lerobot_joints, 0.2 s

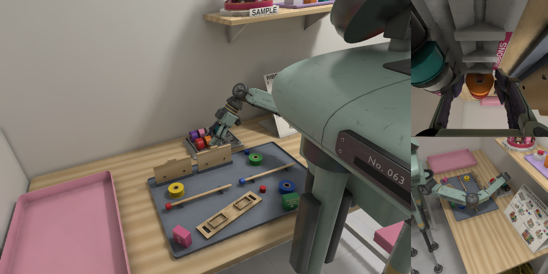R joints 42 81 -81 74 -64 78 114, 826 101 52, -6 65 -76, -100 -8 1, 63. Torso joints 618. Base. Camera -148 392 668, 83 -23 -51, -30 -95 -7
{"j1.pos": 41.9, "j2.pos": 81.4, "j3.pos": -81.3, "j4.pos": 73.9, "j5.pos": -64.0, "j6.pos": 78.4, "j7.pos": 114.4, "grip.pos": 52, "t1.pos": 618.4, "forward.pos": 0.0, "left.pos": 0.0, "turn_left.pos": 0.0}

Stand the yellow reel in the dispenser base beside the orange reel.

{"j1.pos": 41.9, "j2.pos": 81.6, "j3.pos": -81.1, "j4.pos": 74.0, "j5.pos": -63.8, "j6.pos": 78.6, "j7.pos": 114.6, "grip.pos": 52, "t1.pos": 618.5, "forward.pos": -0.1, "left.pos": -0.2, "turn_left.pos": 0.0}
